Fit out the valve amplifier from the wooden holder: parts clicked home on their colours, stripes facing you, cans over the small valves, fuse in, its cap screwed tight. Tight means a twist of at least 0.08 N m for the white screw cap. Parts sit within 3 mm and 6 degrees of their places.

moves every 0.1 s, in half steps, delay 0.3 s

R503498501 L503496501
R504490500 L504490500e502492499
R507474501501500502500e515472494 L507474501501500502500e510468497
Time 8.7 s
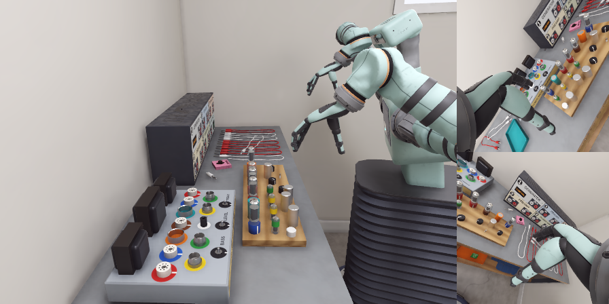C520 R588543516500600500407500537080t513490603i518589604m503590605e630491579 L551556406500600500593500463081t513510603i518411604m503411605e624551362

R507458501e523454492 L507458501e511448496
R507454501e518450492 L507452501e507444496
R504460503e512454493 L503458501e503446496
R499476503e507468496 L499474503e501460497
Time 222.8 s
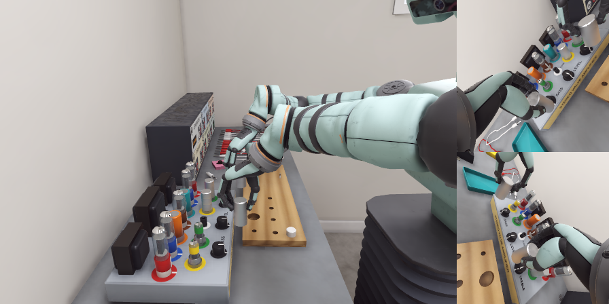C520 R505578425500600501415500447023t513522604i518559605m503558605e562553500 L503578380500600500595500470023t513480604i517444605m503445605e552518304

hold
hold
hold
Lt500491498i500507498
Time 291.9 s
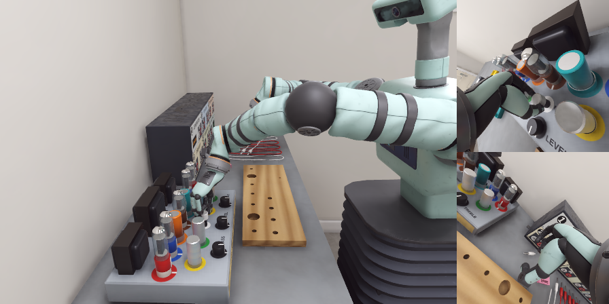C520 R512578488500600500400500505033t512508592i512571593m506536562e578545547 L482600409501600500561500579009t512476604i512446605m506463558e537526374

Lt503480493i504520492m500500498
Lt504478492i503523491m500499498
L502496499500500500500t504479492i503522491
L502496499500516500500t504477491i503524490
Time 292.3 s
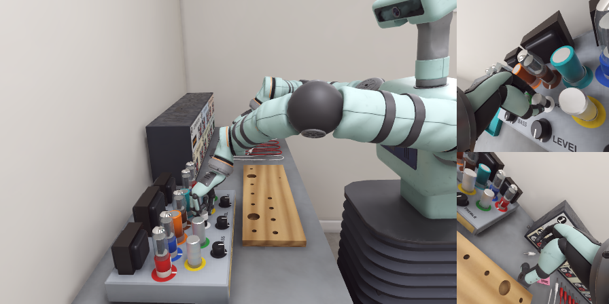C520 R512578488500600500400500505033t512508592i512571593m506536562e578545547 L482600409500600500574500567009t512476604i513446605m506463555e537525368

L502494499500534500500t504479493i504521492
L502494499502542499500t504477491i504524490
L501496502502544499500
L503496501500530500500t505478492i502522491
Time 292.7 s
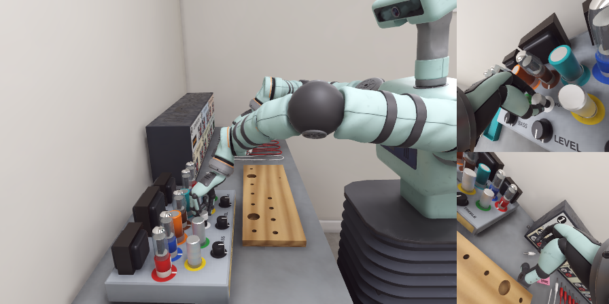C520 R512578488500600500400500505033t512508592i512571593m506536562e578545547 L482600409500600499580500560009t512476604i515446605m506462553e537525366

Lt504483495i503518494
Lt504480493i504520492
Lt503478492i504522491
L503496501500502500500t503477491i504524490
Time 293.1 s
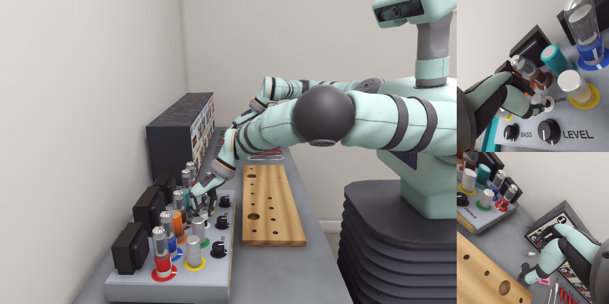C520 R512578488500600500400500505033t512508592i512571593m506536562e578545547 L482600409500600499593500538009t513476604i512446605m506462553e537525358

L503496501500516500500e502496492
L503494501500534500500
L503494501502542499500
L504496503502544499500
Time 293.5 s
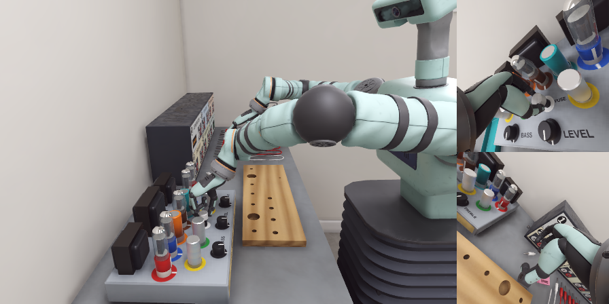C520 R512578488500600500400500505033t512508592i512571593m505536562e578545547 L482600409500600499594500535009t512476604i514446606m506462553e537525358

L504494503500530500500t507478492
hold
L504496503502502499500
hold
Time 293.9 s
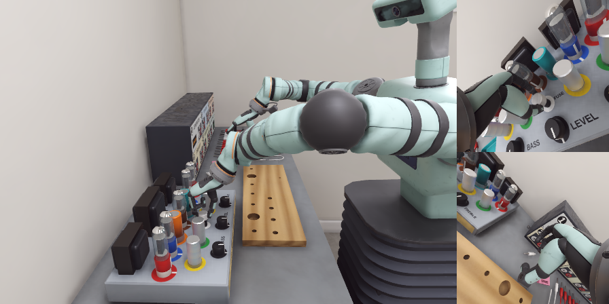C520 R512578488500600500400500505033t512508592i512571593m506536562e579545547 L482600409500600499600500506009t511475604i517446606m506462553e538526351

L505494504
L505494504500502500500t507477491
L505496504500520500500
L505496504502544499500
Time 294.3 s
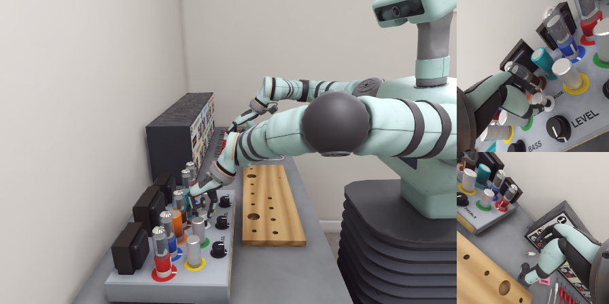C520 R512578488500600500400500505033t512508592i512571593m506536562e579545547 L482600409500600500600500504009t512475604i517446606m506462553e539526349

L505494504502558499500
L505496504500562500500
L507496505500562500500
L507494505502558499500
